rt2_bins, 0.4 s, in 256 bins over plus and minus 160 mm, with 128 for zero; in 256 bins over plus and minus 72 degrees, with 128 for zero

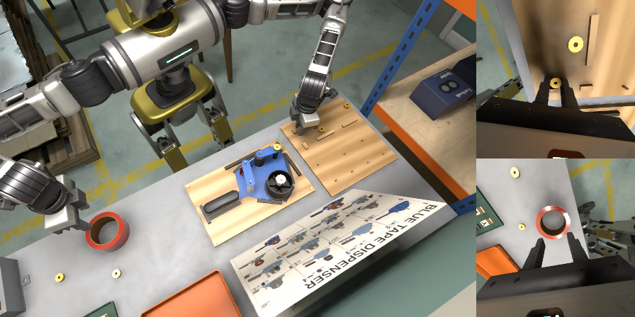R 264 -406 1005, 0 0 -100, -96 29 0, 44. L 355 247 872, 0 0 -100, 89 -45 0, 20. Base. Camera 653 -209 1659, -38 26 -89, 61 79 -3

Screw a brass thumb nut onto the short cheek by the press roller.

0 128 128 128 128 128 128 153 128 128 137 128 128 128 223 128 128 128
